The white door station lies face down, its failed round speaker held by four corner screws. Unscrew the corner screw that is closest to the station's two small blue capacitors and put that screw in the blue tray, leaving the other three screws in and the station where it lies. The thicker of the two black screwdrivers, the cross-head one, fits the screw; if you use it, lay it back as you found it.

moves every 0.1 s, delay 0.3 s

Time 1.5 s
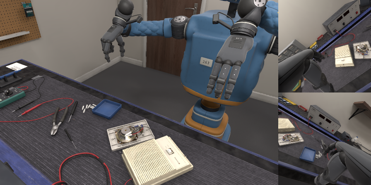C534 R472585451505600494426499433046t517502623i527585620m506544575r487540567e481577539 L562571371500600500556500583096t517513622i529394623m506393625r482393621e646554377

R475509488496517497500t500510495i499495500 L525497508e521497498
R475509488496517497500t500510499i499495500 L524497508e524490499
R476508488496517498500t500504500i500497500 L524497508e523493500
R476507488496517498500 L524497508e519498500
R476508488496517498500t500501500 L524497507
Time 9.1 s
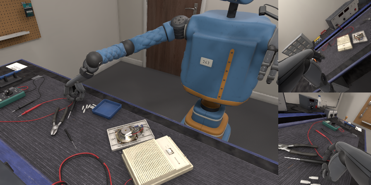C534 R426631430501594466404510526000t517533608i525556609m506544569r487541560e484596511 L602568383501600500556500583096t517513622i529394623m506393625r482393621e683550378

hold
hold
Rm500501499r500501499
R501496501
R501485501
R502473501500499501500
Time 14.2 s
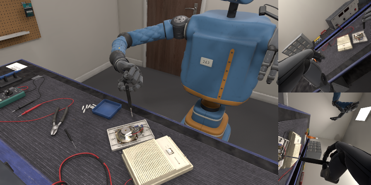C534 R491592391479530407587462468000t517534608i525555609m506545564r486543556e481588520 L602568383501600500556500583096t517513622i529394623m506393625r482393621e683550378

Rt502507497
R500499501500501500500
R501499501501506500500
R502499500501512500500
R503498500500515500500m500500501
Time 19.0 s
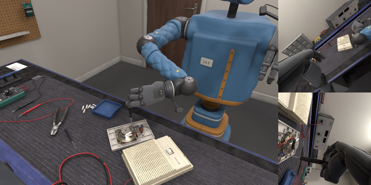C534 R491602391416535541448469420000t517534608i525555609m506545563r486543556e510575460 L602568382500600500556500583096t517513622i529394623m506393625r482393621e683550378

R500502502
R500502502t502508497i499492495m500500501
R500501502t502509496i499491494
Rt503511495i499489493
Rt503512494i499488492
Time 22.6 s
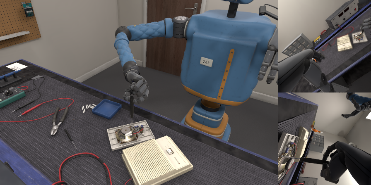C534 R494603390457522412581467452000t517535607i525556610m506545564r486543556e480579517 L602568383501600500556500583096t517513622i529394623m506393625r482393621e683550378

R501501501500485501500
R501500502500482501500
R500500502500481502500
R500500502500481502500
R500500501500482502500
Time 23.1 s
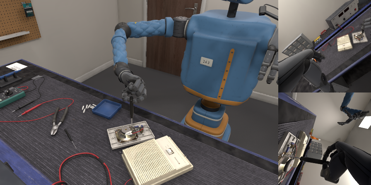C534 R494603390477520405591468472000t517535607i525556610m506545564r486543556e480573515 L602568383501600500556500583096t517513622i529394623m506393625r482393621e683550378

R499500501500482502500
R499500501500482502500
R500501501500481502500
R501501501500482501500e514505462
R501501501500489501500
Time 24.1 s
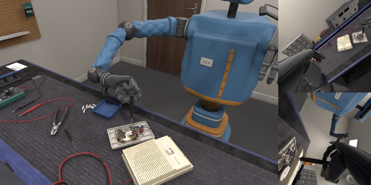C534 R495603391530521407593473524000t517535607i525556610m506545564r486543556e486566491 L602568382501600500556500583096t517513622i529394623m506393625r482393621e683550378

R500495499t504512495i499484487e504496493
R501492499
R502491500499501500500
R501493501500506499500t504511496i499486489
R501495502500512499500t503507498i499490493m500500499
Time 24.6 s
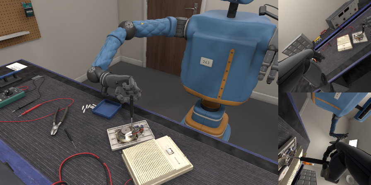C534 R494603391530520407593473524000t517535607i525556610m506545564r486543556e487565490 L602568383501600500556500583096t517513622i529394623m506393625r482393621e683550378

R502496502499516499500t503505498i500492494
R502496501499518499500t502506498
R502497501500521498500t502508497i499490493
R503497501500523498500t502510496
R503497501500523498500t502511495i499488492
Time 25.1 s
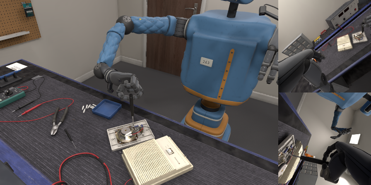C534 R494600390512519403596472506000t518534608i525555609m506545563r486543556e484561498 L602568383501600500556500583096t517513622i529394623m506393625r482393621e683550378

R502497501500523498500t503513494i499487490
R501498501500519498500t503514494i499486490
R501499502500513499500e498523511
R502499501500511500500t503513494i499487491
R503498501500510499500t502509496i499490493
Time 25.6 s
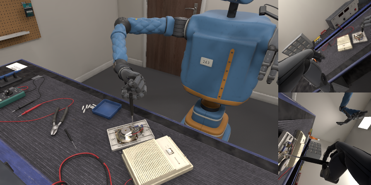C534 R494599390471520406589468466000t517534608i525555609m506545563r486543556e480566514 L602568383501600500556500583096t517513622i529394623m506393625r482393621e683550378

R503497501499509499500t502506498i499493495
R502497500499510500500
R502498499500514499500
R501499500500519498500
R501499500501521499500t502507497i499492494m500500501
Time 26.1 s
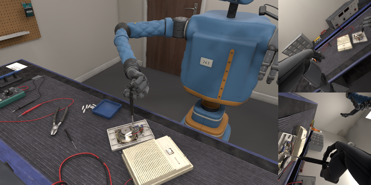C534 R494599391454521414580466450000t517534608i525555609m506545563r486543556e480574517 L602568383501600500556500583096t517513622i529394623m506393625r482393621e683550378

R501499500501524498500t502509496i499490493e507486468
R501499499501529497500t502511495i499489492
R501499499501531498500t503512495i499488492
R502500499501531498500t503513494i499487491
R501500499500531497500t503514493i499486490e522505451
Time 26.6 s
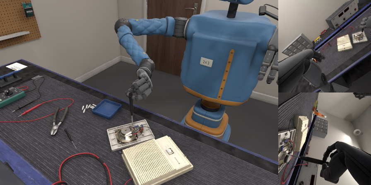C534 R493599391426523437554464423000t517534608i525555609m506545564r486543556e481566507 L602568383501600500556500583096t517513622i529394623m506393625r482393621e683550378

R501499498500530497500
R501498498500529498500
R501500499500528498500e528508460
R501500499499526498500e529503464
R501499498499523498500
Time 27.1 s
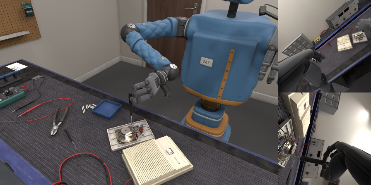C534 R492600392405528487502465406000t517534608i525555609m506545564r486543556e491567482 L602568383501600500556500583096t517513622i529394623m506393625r482393621e683550378

R500499499500521498500
R500500500500520498500t503513494i499488492
R499500500500517498500t503508496i499491494m500500499
R499500500500514499500t503507497i500492495
R499499500500509499500t503506497i500493495
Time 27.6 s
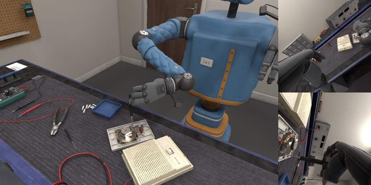C534 R492601392409531527463466413000t517534608i525555609m506545564r486543556e505571464 L602568382501600500556500583096t517513622i529394623m506393625r482393621e683550378

hold
hold
R500499503
R500498503
hold
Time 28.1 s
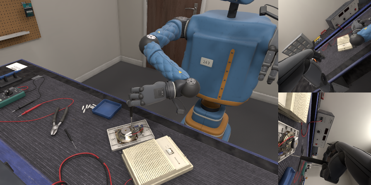C534 R492601392418533546444468424000t518533608i525555609m506545563r486543556e513573458 L602568382500600500556500583096t517513622i529394623m506393625r482393621e683550378

R500499502
hold
R500501502
R500501502
R500501502
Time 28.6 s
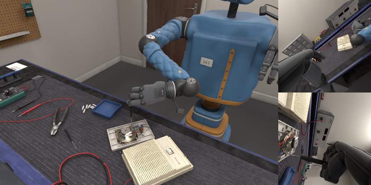C534 R492601393418533546445468423000t518533608i525555609m506545563r486543556e513573458 L602568382500600500556500583096t517513622i529394623m506393625r482393621e683550378

R501501502e502498499
R501501502e502498499
R501501502e502500498
R500502502
Rt502508497
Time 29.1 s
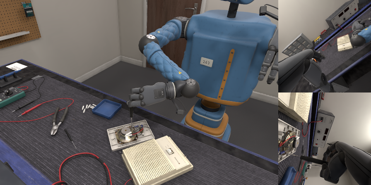C534 R492602393417533546445467423000t518533608i525555609m506545563r486543556e513573458 L602568382500600500556500583096t517513622i529394623m506393625r482393621e683550378

Rt502509496i499491495m500500501
Rt502511496i499490494
Rt502512495i499489493
Rt503513494i499488492
Rt503514493i499487491
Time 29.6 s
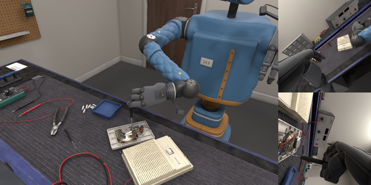C534 R492603393417533546445467423000t518533608i525555609m506545563r486543556e513573458 L602568382500600500556500583096t517513622i529394623m506393625r482393621e683550378

R500500502500498500500
R500500502500495501500
R500500502499491501500
R499500502499488501500
R499499503500486501500
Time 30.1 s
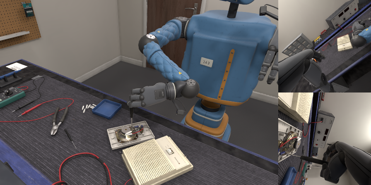C534 R492603393416533544446467422000t517534608i525555609m506545564r486543556e512573458 L602568382500600500556500583096t517513622i529394623m506393625r482393621e683550378

R499499503500484501500
R499500503500482501500
R500500503499482501500
R500500503499482502500e481492522
R499500503500482502500
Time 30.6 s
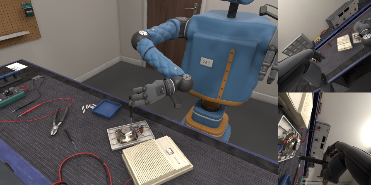C534 R492603393408531524465465413000t517534608i525555609m506545564r486543556e504571465 L602568382500600500556500583096t517513622i529394623m506393625r482393621e683550378

R499500503500482501500
R499500503500482501500
R500500503500482501500
R500500503499482501500e486494524
R499499502499481501500
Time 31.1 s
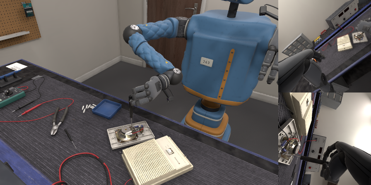C534 R492603392405529492497464407000t517534607i525556609m506545564r486543556e494567477 L602568383500600500556500583096t517513622i529394623m506393625r482393621e683550378

R499500502500481502500
R499500503500482502500
R499500503500482501500
R499500502499481501500e491499526
R499499502499481501500
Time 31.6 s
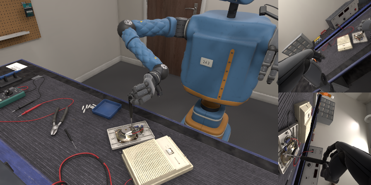C534 R492603392413525457532464413000t517535607i525556609m506545564r486543556e486565491 L602568383500600500556500583096t517513622i529394623m506393625r482393621e683550378

R499499502500482502500
R499500502500482502500
R500500502499481501500
R499499502499481501500
R499499502500483501500e498511513
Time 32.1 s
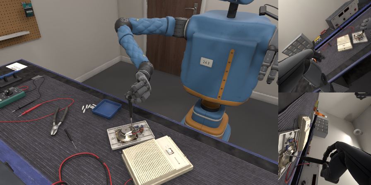C534 R492603391431523431560464429000t517535607i525556610m506545564r486543556e482565506 L602568383500600500556500583096t517513622i529394623m506393625r482393621e683551378

R499500502500485502500
R499499501500486502500t504513494i499485489e500506503
R498500501500487501500
R499500501500487501500
R500500501500486501500
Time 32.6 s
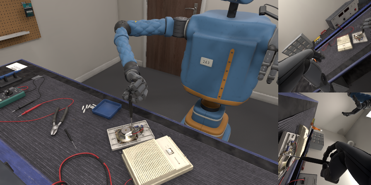C534 R492603391456520413580466451000t517535607i525556610m506545564r486543556e480571515 L602568383501600500556500583096t517513622i529394623m506393625r482393621e683550378

R501499500500483501500
R501500500500482502500
R500500501500482502500
R500500501500481502500
R500500500500481502500
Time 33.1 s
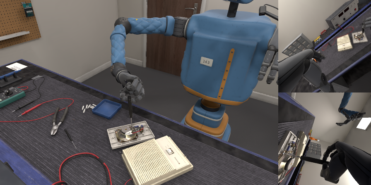C534 R492603391481519404591467475000t517535607i525556610m506545564r486543556e480566512 L602568383501600500556500583096t517513622i529394623m506393625r482393621e684550378

R500500500500482501500
R500500500499482501500
R500500500499482502500
R500500500500482502500
R501500501500487501500e514512470
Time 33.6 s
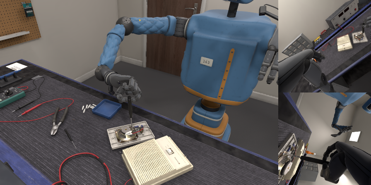C534 R492603391513518403595470507000t517535607i525556610m506545564r486543556e484563499 L602568383501600500556500583096t517513622i529394623m506393625r482393621e684550378

hold
hold
hold
R501497500
R501494499
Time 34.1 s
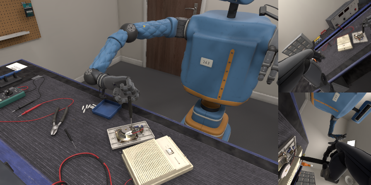C534 R493603391534519408592471528000t517535607i525556610m506545564r486543556e489567486 L602568382501600500556500583096t517513622i529394623m506393625r482393621e683551378

R502491500t504512495e503496495
R502491501499501500500e502493497
R502493501499506500500t503509497i499488491m500500499e496491510
R502496501500512499500t503505499i500492494e489492523
R502496502500516499500i500491493
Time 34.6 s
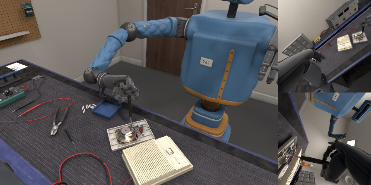C534 R493601390534519408592472528000t517535607i525556610m506545564r486543556e489566485 L602568382501600500556500583096t517513622i529394623m506393625r482393621e683550378

R503496502501519499500t503508497i499490493
R503496502501521499500t502510496i499489492
R503497501501522499500t502511495i499488492
R503497501501524498500t503512495i499487491
R503497501501525498500t503514494i499486490e493512526
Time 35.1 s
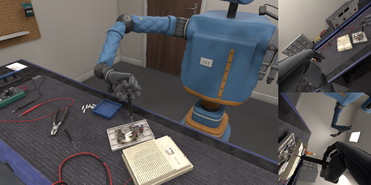C534 R493600390507519402595470501000t518534608i525555609m506545563r486543556e484559498 L602568383501600500556500583096t517513622i529394623m506393625r482393621e683550378

R503498502501521499500
R503499501501515500500
R502499501500512500500t503512494i499488491
R502498501500511499500t503508497i500491494
R502498501500512499500t502506498i499493495
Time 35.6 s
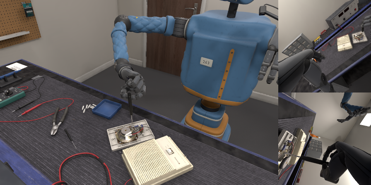C534 R492599390470521407588468464000t517534608i525555609m506545563r486543556e480563513 L602568383501600500556500583096t517513622i529394623m506393625r482393621e683550378

R503497500500514499500
R503498499501516500500
R501499500501517500500t502507497i499492495
R501499500501519499500t502508497
R501499499501525498500t502507497
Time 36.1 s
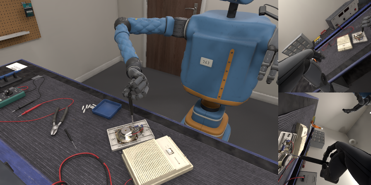C534 R492599390450523416576466445000t517534608i525555609m506545563r486543556e480566514 L602568383501600500556500583096t517513622i529394623m506393625r482393621e683550378

R502499499501530498500t502508497i499491494
R503500499502532498500t502510496i499490493m500500501e518494451
R502500499501532498500t503511495i499489492
R502499499501531498500t503513494i499487491
R502500499501529498500t503514493i499486490e525507456
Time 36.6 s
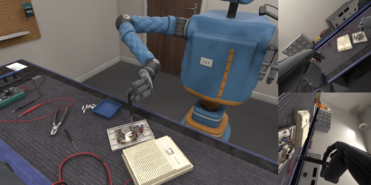C534 R492599391418526450541467415000t517534608i525555609m506545563r486543556e484560499 L602568383501600500556500583096t517513622i529394623m506393625r482393621e683550378

R501499499500528498500
R501500499500527498500e529508461
R501500499500526499500
R501499499500523499500e529508469
R501500499500521498500t503513494i499488491
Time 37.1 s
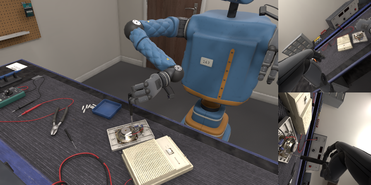C534 R491600392405530501489468406000t517534608i525555609m506545564r486543556e496562476 L602568382501600500556500583096t517513622i529394623m506393625r482393621e683550378

R500498500499519499500t503511495i499489493
R499500500500516499500m500500499
R499499500500512499500t502507497i499493495
R500499501500506500500t502506497
hold
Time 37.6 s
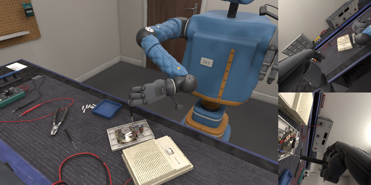C534 R492601392414532539452470418000t517534608i525555609m506545564r486543556e510566461 L602568382500600500556500583096t517513622i529394623m506393625r482393621e683550378

hold
R498498502
R497497501
R497498501
hold
